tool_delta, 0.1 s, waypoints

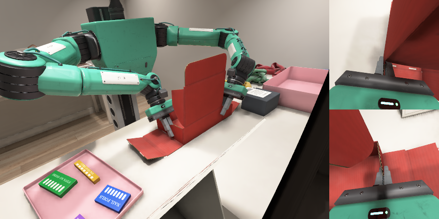R -6 379 525, 35 83 -44, -78 0 -63, 2. L 206 354 616, -47 80 -37, -63 -1 78, 6. Base. Camera 1184, -4 46 89, 100 9 0

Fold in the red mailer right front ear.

R495501506499502500498 L499500497501500500506 B500500500
